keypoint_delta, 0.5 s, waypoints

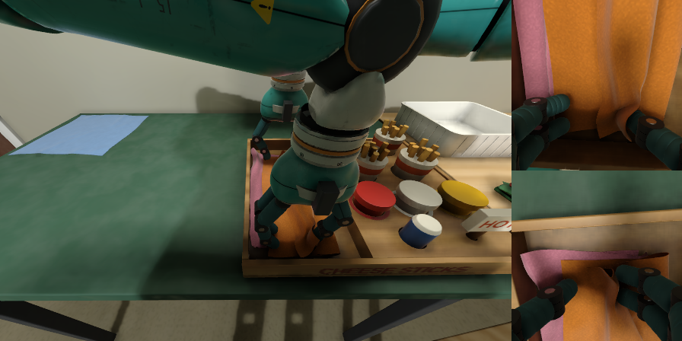R 53 239 343, -2 100 1, 100 2 0, 34, tips 0 -26 146, 12 25 147, -12 25 147. L 59 240 142, -2 100 0, 100 2 1, 48, tips 0 33 146, 12 -32 147, -12 -32 147. Base. Head 0 40. Camera 273, 0 64 76, 100 0 0

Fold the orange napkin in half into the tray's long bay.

R499497500512502499500499499t500504499i500497500m500496499 L505497501473499499525500500t500482495i500514497m500514497 B500500500 E500500
